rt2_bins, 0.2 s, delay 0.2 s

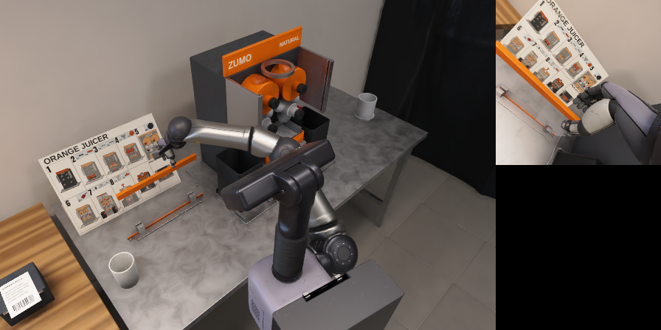R 585 97 1005, -1 0 -100, 99 16 -1, 34, tips 12 16 105, 17 62 105, 4 62 105, -11 63 102. Base. Camera -294 287 1775, 65 -35 -68, -48 -88 0

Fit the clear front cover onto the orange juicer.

0 127 128 128 128 128 128 147 128 128 128 128 128 128 128 128 128 128 128 128 133 128 131
